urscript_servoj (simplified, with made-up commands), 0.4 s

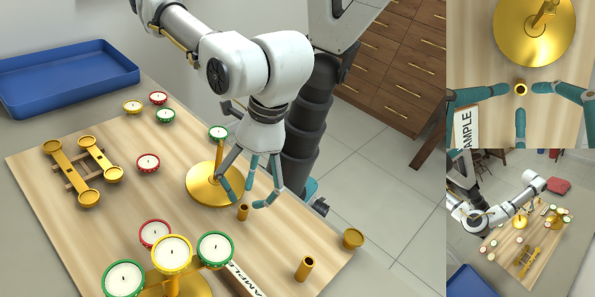R joints 77 15 -83 86 -104 92 106, 491 75 79, 0 0 -100, -81 59 0, 36, tips 0 -24 200, 21 12 199, -21 12 199. Torso joints 352. Base. Camera 876 246 572, -63 -39 -67, -61 79 11
servoj([1.3522, 0.2623, -1.4533, 1.5054, -1.8216, 1.6001, 1.8546])
rq_move(203)
set_thumb([0.000, -0.024, 0.200])
set_index([0.021, 0.012, 0.199])
set_middle([-0.021, 0.012, 0.199])
set_torso([0.352])
set_base([0.000, 0.000, 0.0000])

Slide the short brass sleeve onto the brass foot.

servoj([1.3223, 0.2557, -1.4727, 1.4859, -1.8493, 1.5682, 1.8478])
rq_move(202)
set_index([0.022, 0.013, 0.199])
set_middle([-0.022, 0.013, 0.199])
set_base([0.000, 0.000, -0.0002])
